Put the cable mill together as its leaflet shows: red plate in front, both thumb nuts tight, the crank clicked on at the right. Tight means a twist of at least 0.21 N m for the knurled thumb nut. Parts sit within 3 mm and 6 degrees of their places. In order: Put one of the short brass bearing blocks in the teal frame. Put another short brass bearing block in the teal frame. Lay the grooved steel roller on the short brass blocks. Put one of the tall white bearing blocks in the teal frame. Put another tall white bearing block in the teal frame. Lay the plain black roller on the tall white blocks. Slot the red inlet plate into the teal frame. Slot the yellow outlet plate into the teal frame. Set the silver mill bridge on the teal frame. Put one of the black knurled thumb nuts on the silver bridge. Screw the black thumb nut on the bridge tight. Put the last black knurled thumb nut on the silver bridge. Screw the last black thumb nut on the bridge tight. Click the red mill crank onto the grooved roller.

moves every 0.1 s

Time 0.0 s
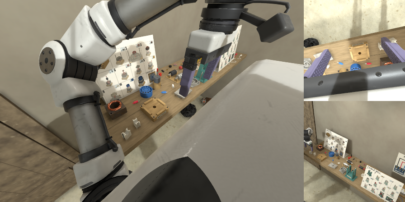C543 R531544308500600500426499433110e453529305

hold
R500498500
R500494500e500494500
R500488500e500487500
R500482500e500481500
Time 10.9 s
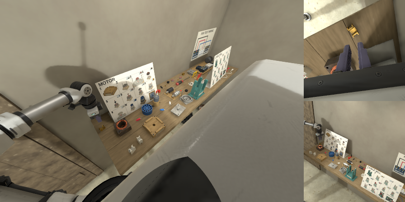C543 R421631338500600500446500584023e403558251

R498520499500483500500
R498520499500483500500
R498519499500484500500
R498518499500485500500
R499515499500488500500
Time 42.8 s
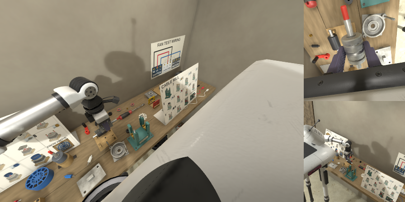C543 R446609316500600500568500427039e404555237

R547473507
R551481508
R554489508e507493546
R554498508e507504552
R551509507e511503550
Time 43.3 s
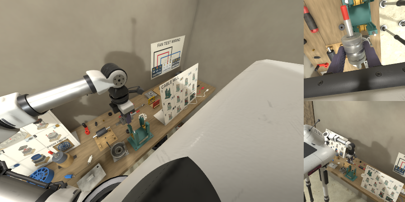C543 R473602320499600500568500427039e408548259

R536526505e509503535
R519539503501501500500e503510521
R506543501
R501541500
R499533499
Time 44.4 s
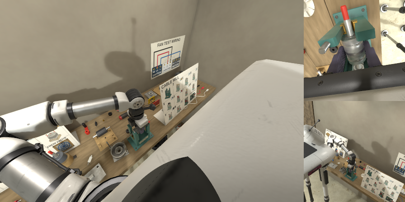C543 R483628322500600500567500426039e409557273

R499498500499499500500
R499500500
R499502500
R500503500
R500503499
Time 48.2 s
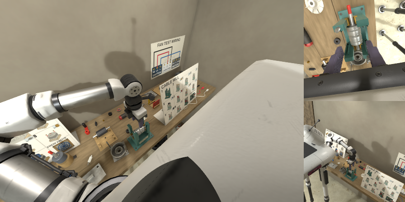C543 R481610321500600500570500428049e409549267

R463473488499492500500
R453485484499490500500
R449493481500489500500
R449497480500488501500
R450500478500488501500e496514450
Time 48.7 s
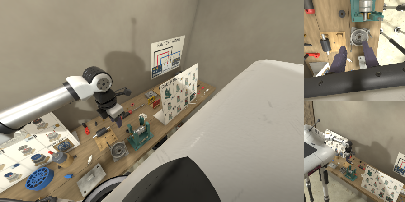C543 R458602313501600500581499442034e405551241

R451501477499487501500
R452503475499487500500
R453504474500486500500
R454505472500486501500
R454506471499486501500
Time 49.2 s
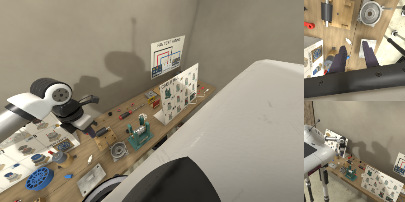C543 R432603299501600500593499464034e407559214

R456507470499485501500
R457507468500485501500
R459508467500485501500
R460509466500484500500
R461509464500484500500
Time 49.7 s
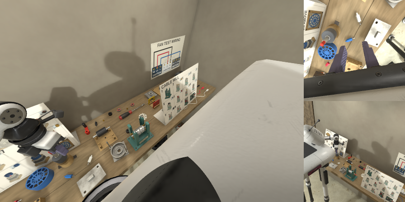C543 R410608281501600500600499491034e415564193

R462510462500485501500e522498470
R464510461499485501500e524490471
R465510460499485501500e522496474
R467511460500485501500
R468512458500486500500
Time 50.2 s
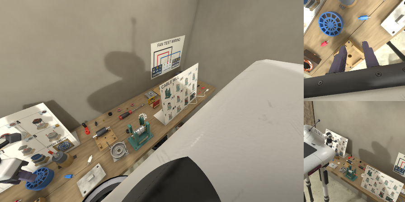C543 R391613260500600500598500520034e426565179

R470513457500486500500
R471513456499486501500
R473513456499486501500
R474514455500487500500
R476515454500488500500
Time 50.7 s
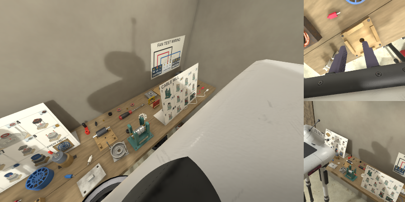C543 R377620236501600500590500544034e435569170

R477516454500488501500
R479518454500489501500
R481519455499490500500
R484520460499491500500
R488521468500493501500
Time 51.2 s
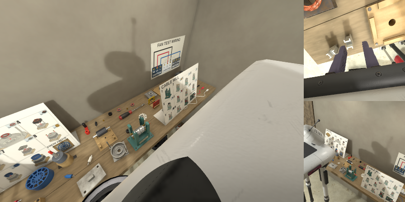C543 R366630213501600500579500561034e441574165

R493522481500496501500
R497520492
R499512498499499500500
hold
hold
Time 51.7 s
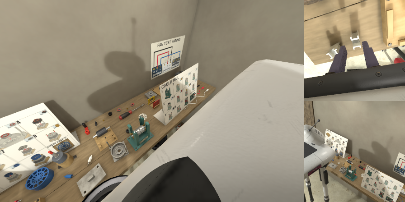C543 R364638207500600499577500564034e442578164

R500501501
R501510501
R502518501
R502520501
R501517501
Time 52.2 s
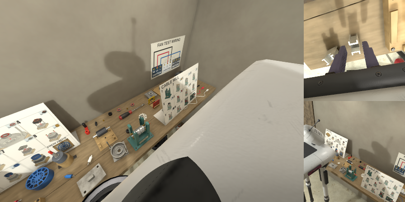C543 R365645208500600499577500564034e442581164

R501514500
R500511500
R500506500
hold
hold
R500500500500500500476
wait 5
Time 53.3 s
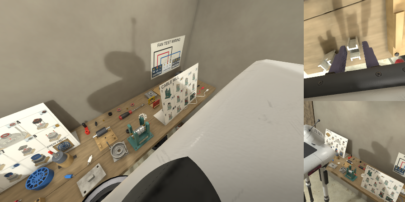C543 R365649208500600499577500564034e442583164

hold
hold
hold
hold
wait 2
R500484500e501495499
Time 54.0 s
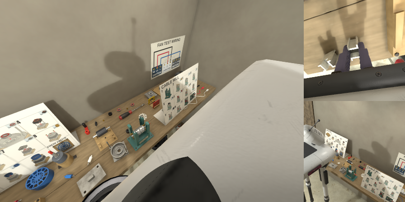C543 R365649208500600499577500564018e442583164

R501467502500502500500e501488499
R504459511500508500500
R509460523500514500500
R513467534500519499500
R516473541500522499500
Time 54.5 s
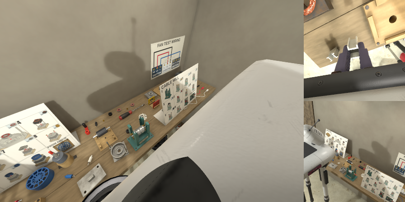C543 R368630217500600499587501549018e441575165

R519479544500524499500
R520482544500525500500
R521484543500525500500
R523485542501526499500
R524487542501527499500
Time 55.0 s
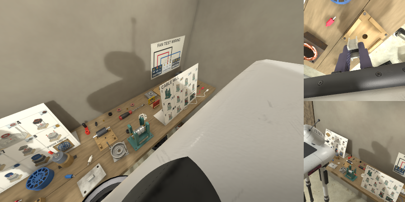C543 R379620240500600499600500504018e434570170

R525488540500528500500
R526489539500528500500
R527489538500528499500
R529490537500529499500
R529490536500529499500
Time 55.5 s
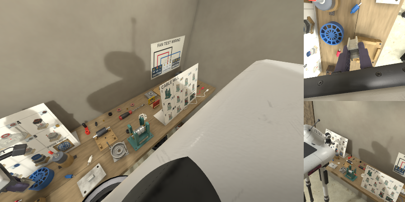C543 R393614261500600499588500453018e426567179

R531491536500529499500
R532491535500530500500e481501523
R533492533500530500500
R533492531500529499500
R535493531500529499500
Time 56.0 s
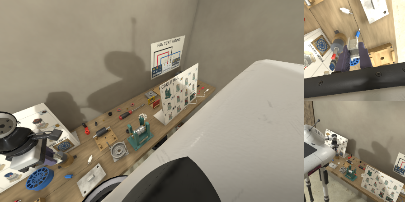C543 R410609279500600499551499414018e416566191

R537493530501529500500
R538493529500529500500
R539494527500529499500
R540495526500528499500
R542495525500528499500
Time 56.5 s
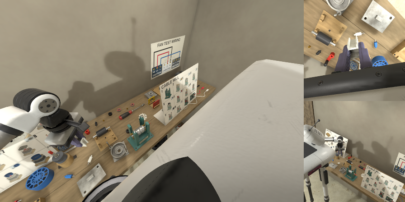C543 R430606294500600499499499400018e407564210

R543495525500527500500
R544495523500526500500
R545496522500526499500
R547497521500525499500
R549498520500523499500
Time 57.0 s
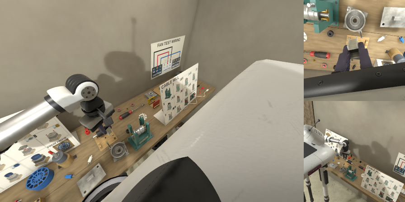C543 R453604307500600499452499412018e402561236

R549499518501522499500
R545501515501519499500
R538504512500515500500
R524511508500509500500
R511516504500504499500
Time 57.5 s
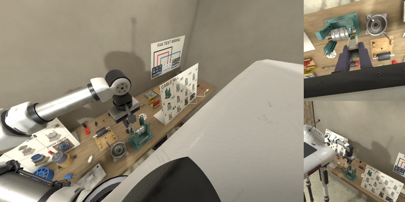C543 R474606314499600499427499431018e405558260

R503512501
R501505500500501500500
hold
hold
hold
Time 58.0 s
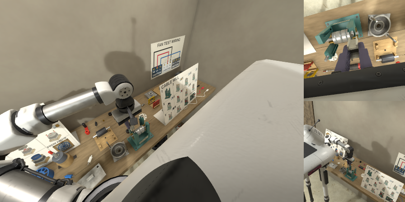C543 R475609315500600499426499433018e405560261

R499500500501500500500
R499501500502500500500
R500503500
R500505500
R500506500
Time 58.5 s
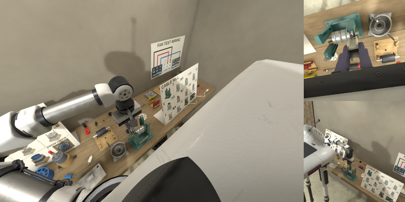C543 R475611315500600501426500433018e404560260

R500505500
R500504500
hold
R500501500
hold
hold
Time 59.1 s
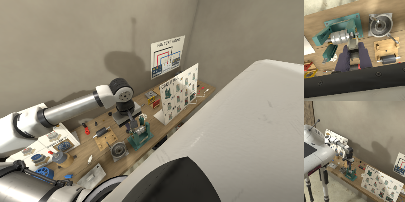C543 R475612315500600501426500432018e404561260

R500509500
R500518500
R500522500
R500520499
R500517499
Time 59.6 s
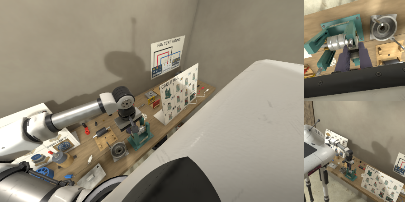C543 R475621315500600501426500432018e403565261

R500514500
R500511500
R500508500500500500510
R500504500
hold
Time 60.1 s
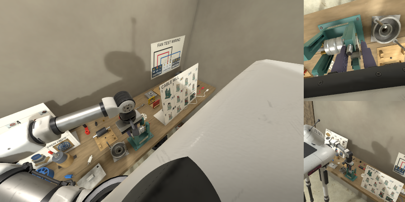C543 R475626315500600501426500432028e403567261

hold
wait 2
R500484500
R499468500500499500505
R494459498500498500500
R486459495500497500500
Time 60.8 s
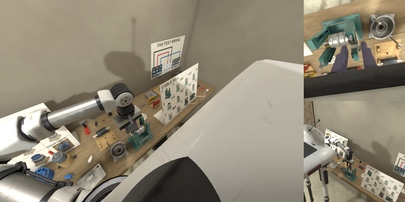C543 R474615314500600501427501431028e403562259

R470471491500493500500
R457485486500490500500
R450494483500488500500
R449498481500488500500
R450500480500487500500e505499442
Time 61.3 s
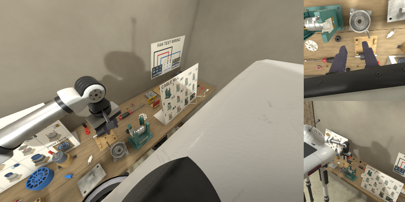C543 R453606307500600502440501420033e401564234

R451502478499486501500e510490443
R452502476499485501500e512495448
R453503475500485500500
R453504474500484500500
R454505473500484500500
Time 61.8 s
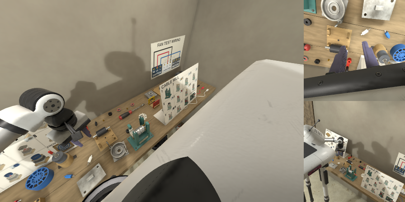C543 R428607294500600501465501407033e408565207

R456505471499484500500
R457506470499483501500e519495465
R458506468500482501500e523487466
R460506466500482500500e522492469
R461506465500483500500
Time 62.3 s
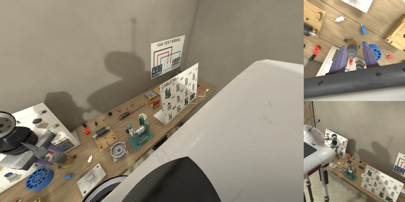C543 R405610277500600501496501400033e418564188

R462507465500483501500
R464508463499482500500
R465508461499482500500
R466509460500483500500
R468509459500483501500
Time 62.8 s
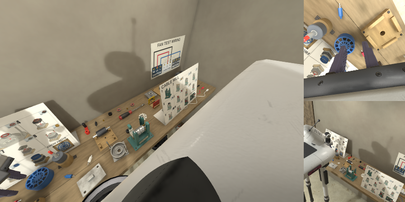C543 R386614256500600501528501404033e427567177

R470509458500483501500
R471510457499483500500
R472510457499484500500
R474510456500484500500
R476511454500484500500
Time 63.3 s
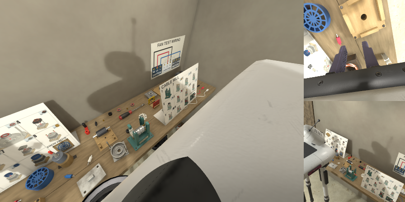C543 R371620233500600501556501417033e435570170

R477512453499485501500
R478513453499486501500
R480513454500487500500
R482515453500487500500
R483516454499488500500
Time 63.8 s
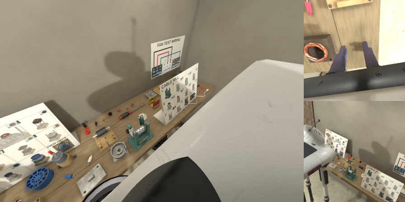C543 R361627208500600501575500434033e439574166

R486518459499490500500
R489520466500492501500
R494521479500495501500
R497520491
R499512498
